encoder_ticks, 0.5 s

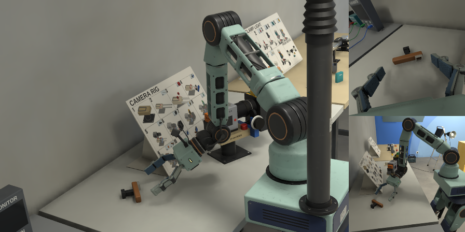R joints 28 52 0 124 106 59 4, 526 -1 42, 62 60 -50, 70 -72 1, 131. Torso joints 417. Base. Camera -418 1164 870, 53 -76 -38, -84 -54 -10
2366,2637,2048,3459,3249,2718,2096,131,417,0,0,2048

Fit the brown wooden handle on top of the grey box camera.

2346,2664,2064,3432,3281,2703,2091,131,417,0,0,2048
